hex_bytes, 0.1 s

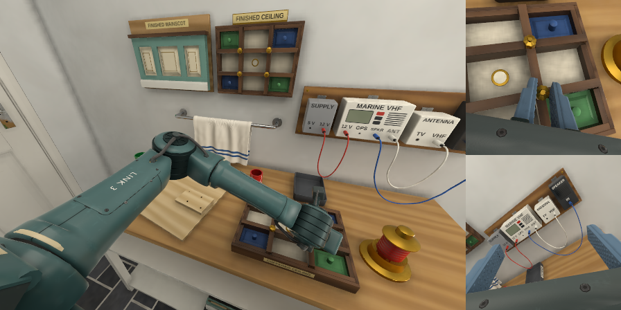R 520 92 51, 31 7 95, 86 40 -31, 110. L 227 426 297, 41 79 46, 75 0 -66, 18. Base. Head 21 30. Camera 500, 0 50 87, 100 0 0

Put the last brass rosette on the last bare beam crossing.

8008008008008008000007F1800813800800800FFF800800800800800
